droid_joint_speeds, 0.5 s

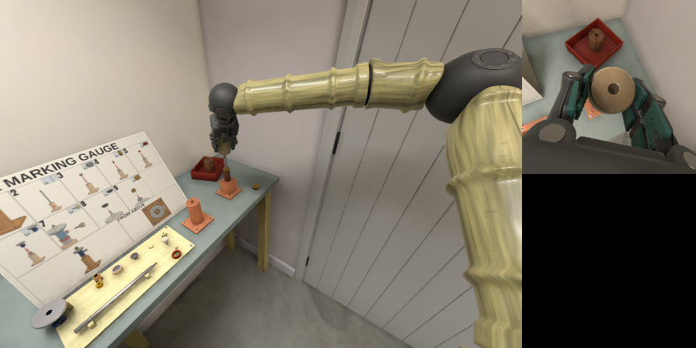R joints 122 15 76 99 85 61 65, 773 195 237, 56 25 -79, 41 -91 0, 50. Torso joints 488. Base. Camera 139 7 535, 83 6 -56, 8 -100 0

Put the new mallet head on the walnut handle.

[-0.07, -0.01, -0.08, 0.06, -0.14, -0.08, 0.12, 0.64, 0.000, 0.000, 0.000, 0.000]
